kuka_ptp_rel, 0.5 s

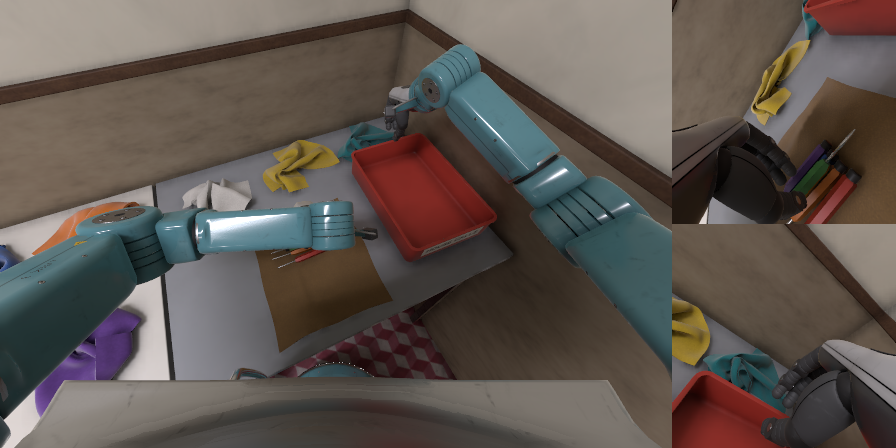R joints 66 20 -48 76 32 -70 29, 669 -140 152, 8 1 -100, 98 17 8, 23, tips 15 28 124, 21 66 126, 4 66 125. L joints 62 14 -87 103 21 -114 97, 436 72 41, -7 22 -97, -93 -37 -1, 19, tips 16 -30 124, 21 -64 126, 4 -64 125. Torso joints 293. Base. Head 0 57. Camera 144 0 554, 54 0 -84, 0 -100 0

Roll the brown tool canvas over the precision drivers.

R: PTP_REL {A1 -0.08, A2 -0.05, A3 -0.04, A4 -0.17, A5 -0.03, A6 0.16, A7 -0.03}
R: GRIP(23.1)
L: PTP_REL {A1 2.96, A2 6.30, A3 1.57, A4 8.40, A5 0.20, A6 3.16, A7 -0.65}
L: GRIP(19.2)
SET_torso({t1 0.9})
